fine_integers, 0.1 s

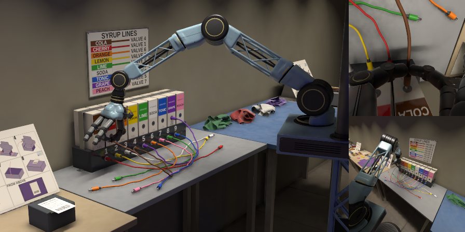R 909 188 149, 13 18 -98, 33 92 21, 0, tips 0 -10 158, 30 114 165, 0 13 160, -30 114 165. Base. Camera -78 2043 781, 34 -91 -24, -94 -35 0
90857,18832,14925,5352,29862,3047,0,0,-1021,15803,3034,11406,16524,0,1297,16005,-3034,11417,16507,0,0,0

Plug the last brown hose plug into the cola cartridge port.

91107,18720,14994,5451,29879,3062,56,0,-755,15654,3034,11392,16563,0,807,15754,-3034,11443,16471,4,0,-1
